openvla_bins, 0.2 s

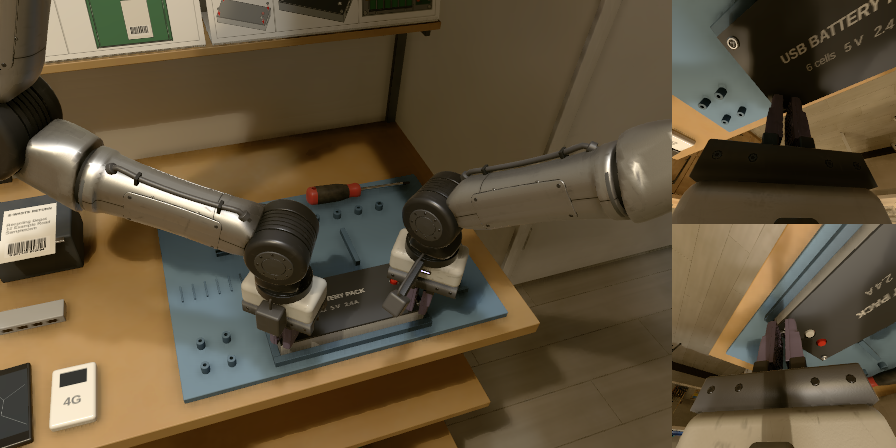R 120 106 798, -5 72 69, -93 -28 23, 8. L -67 143 747, -4 71 70, 93 29 -24, 7. Base. Camera 688, 4 -72 -69

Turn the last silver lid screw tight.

128 128 128 124 176 172 0 128 128 128 124 175 175 0 128 128 128
